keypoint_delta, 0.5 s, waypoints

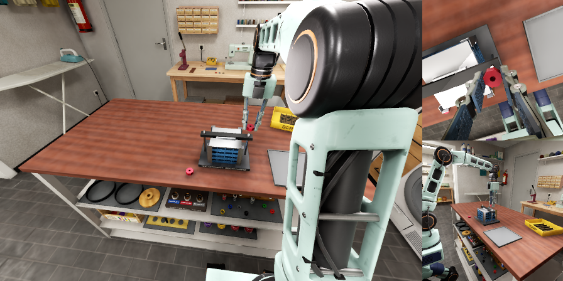R 154 338 498, 0 100 0, 97 0 -23, 29. Base. Head 6 40. Camera 520, 0 64 77, 100 0 0

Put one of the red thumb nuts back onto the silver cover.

R500513500507499500494499503 E499500
